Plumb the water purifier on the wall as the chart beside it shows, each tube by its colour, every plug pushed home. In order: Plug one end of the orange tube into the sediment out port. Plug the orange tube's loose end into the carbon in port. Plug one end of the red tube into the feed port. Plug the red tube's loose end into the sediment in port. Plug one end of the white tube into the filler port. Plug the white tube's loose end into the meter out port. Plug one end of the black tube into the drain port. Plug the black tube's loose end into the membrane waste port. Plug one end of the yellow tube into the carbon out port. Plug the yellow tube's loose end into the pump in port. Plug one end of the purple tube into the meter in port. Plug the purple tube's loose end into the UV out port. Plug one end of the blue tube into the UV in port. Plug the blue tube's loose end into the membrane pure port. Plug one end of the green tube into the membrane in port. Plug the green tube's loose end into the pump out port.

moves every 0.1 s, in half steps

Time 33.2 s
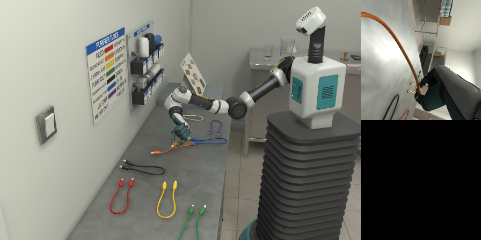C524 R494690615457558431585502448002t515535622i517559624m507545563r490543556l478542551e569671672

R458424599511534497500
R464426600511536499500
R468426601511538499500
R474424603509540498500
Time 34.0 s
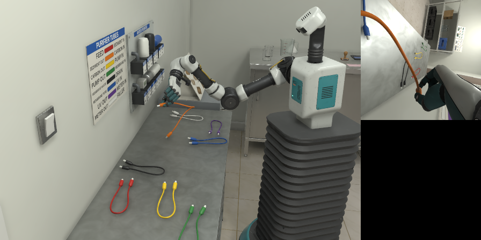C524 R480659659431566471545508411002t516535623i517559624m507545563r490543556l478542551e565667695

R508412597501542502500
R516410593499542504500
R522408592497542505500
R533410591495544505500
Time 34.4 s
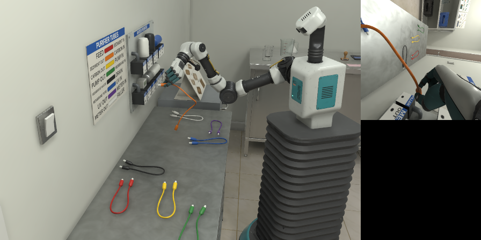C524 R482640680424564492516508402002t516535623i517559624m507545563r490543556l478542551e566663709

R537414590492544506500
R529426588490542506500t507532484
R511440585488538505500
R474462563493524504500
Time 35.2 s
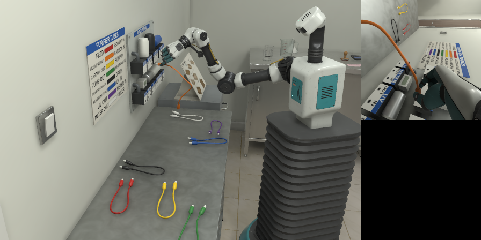C524 R476624705423562514482499402002t519535623i517559624m507545563r490543556l478542551e564653718

R494496499
R502496499
hold
hold
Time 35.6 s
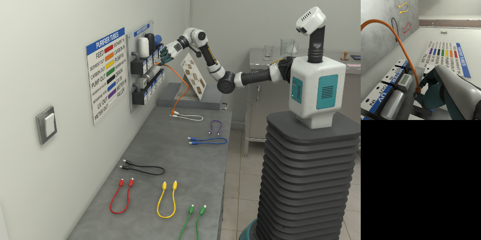C524 R475624705422561514482500402001t519536623i516559624m507545563r490543556l478542551e564653717

R503496497t501532484i507467482
hold
R503494497
hold
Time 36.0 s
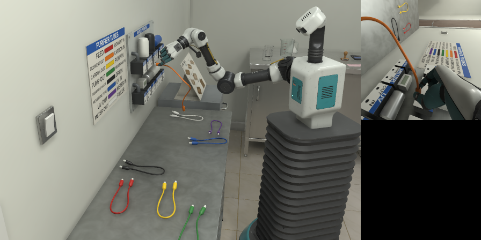C524 R475624705422561514482500402001t519536623i516559624m507545563r490543556l478542551e564653717

Rt500532484i507467481
hold
hold
hold
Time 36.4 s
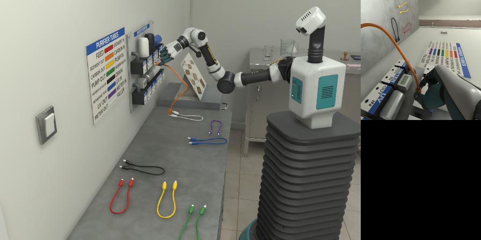C524 R474624704422561514482500402001t518536623i516559624m507545563r490543556l478542551e564653717

hold
hold
hold
hold
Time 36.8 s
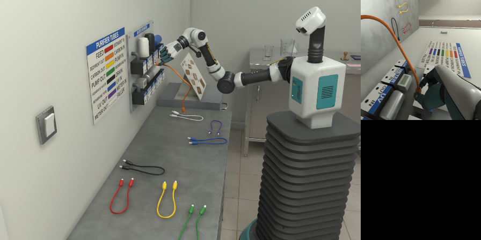C524 R474624704422561514482500402001t518536623i516559624m507545563r490543556l478542551e564653717

Rt500531484
hold
hold
hold
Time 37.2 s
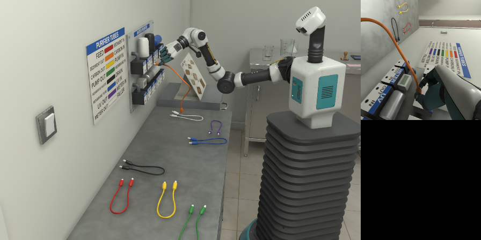C524 R474624704422561514482500402001t516536623i516559624m507545563r490543556l478542551e564653717

hold
hold
hold
hold
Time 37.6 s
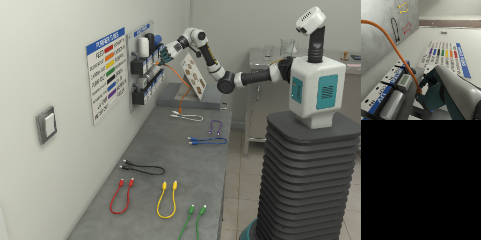C524 R474624704422561514482500402001t514536623i516559624m507545563r490543556l478542551e564653717

hold
hold
hold
hold
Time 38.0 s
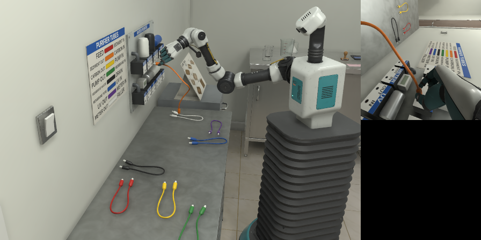C524 R474624704422561514482500402001t514536623i516559624m507545563r490543556l478542551e564653717

hold
R502496499
hold
hold
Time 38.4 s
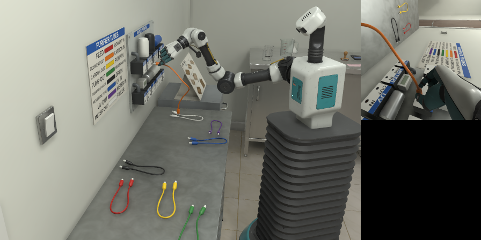C524 R474624704422561514482500402001t513536622i516559624m507545563r490543556l478542551e564653717

hold
hold
Rt506531485
hold
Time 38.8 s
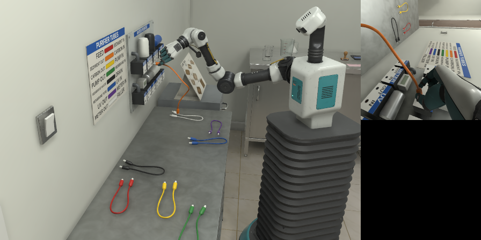C524 R474624704422561514482500402001t513536623i516559624m507545563r490543556l478542551e564653717

hold
hold
hold
hold
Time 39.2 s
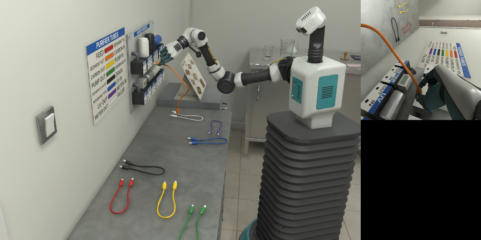C524 R474624704422561514482500402001t514535623i516559624m507545563r490543556l478542551e564653717

hold
hold
hold
Rt507532484
hold
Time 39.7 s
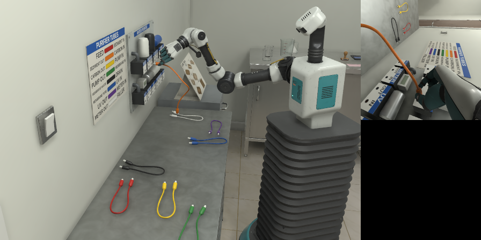C524 R474624704422561514482500402001t514535623i516559624m507545563r490543556l478542551e564653717

hold
hold
hold
hold
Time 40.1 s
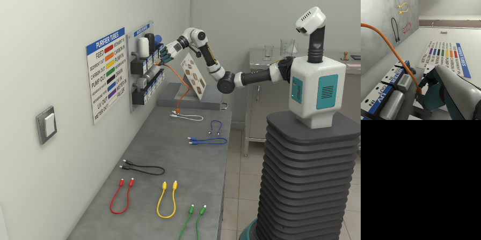C524 R474624704422561514482500402001t515535623i516559624m507545563r490543556l478542551e564653717

hold
hold
hold
R500498498
R496498499
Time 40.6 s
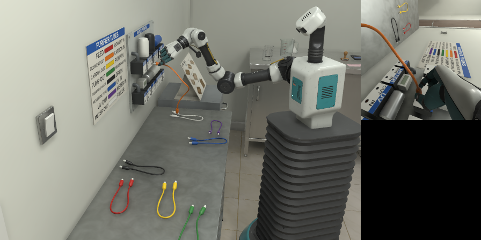C524 R474624704422561514482500402001t515535623i516559624m507545563r490543556l478542551e564653717

R492498500
R492496500
R494496500
R496496501
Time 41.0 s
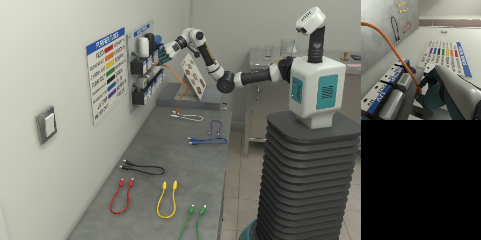C524 R472624705422561514482500402001t515535623i516559624m507545563r490543556l478542551e563652716

R496494501500500498500
R496494499499500496500
R496494499499502496500
R494496499499502496500
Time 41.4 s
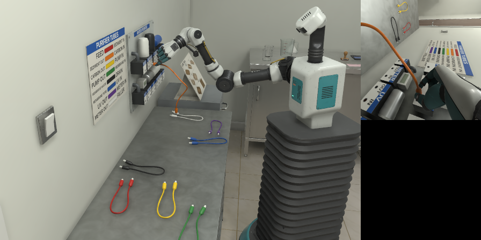C524 R471624705424563514482500402001t515535623i516559624m507545563r490543556l478542551e562650714

hold
hold
hold
hold
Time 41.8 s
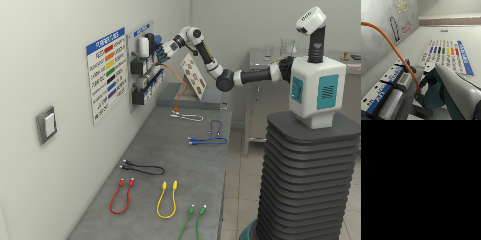C524 R471624705425564514482499402002t516535623i516559624m507545563r490543556l478542551e561649713

hold
R495498503
R491498504
R489498503
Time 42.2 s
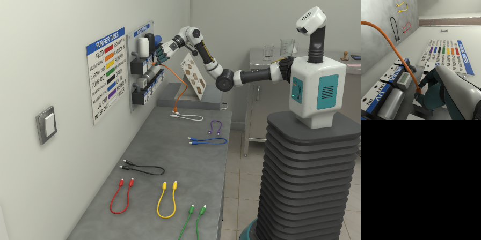C524 R470624705425564514482500402002t517535623i516559624m507545563r490543556l478542551e561648713

R491496504
R488498505
R486500505
R486500505
